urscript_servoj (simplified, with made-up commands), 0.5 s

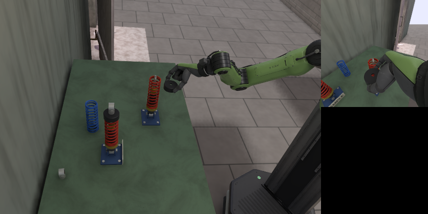R joints 25 40 113 -105 101, 552 -446 254, 61 -4 -79, -7 -100 0, 34, tips 15 13 124, 15 79 125, 6 45 64, -10 42 56. Torso joints 648. Base. Camera 1123 253 916, -46 -60 -66, -85 52 11
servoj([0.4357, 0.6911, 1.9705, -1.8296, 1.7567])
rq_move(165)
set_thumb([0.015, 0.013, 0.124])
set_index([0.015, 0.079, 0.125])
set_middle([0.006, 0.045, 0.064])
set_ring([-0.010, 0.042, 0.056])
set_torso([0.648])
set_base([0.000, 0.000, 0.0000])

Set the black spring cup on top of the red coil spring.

servoj([0.5069, 0.7052, 1.9459, -1.8744, 1.7285])
rq_move(206)
set_thumb([0.016, 0.029, 0.122])
set_index([0.016, 0.065, 0.123])
set_middle([0.006, 0.044, 0.064])
set_ring([-0.010, 0.041, 0.057])
set_base([0.000, 0.000, -0.0001])
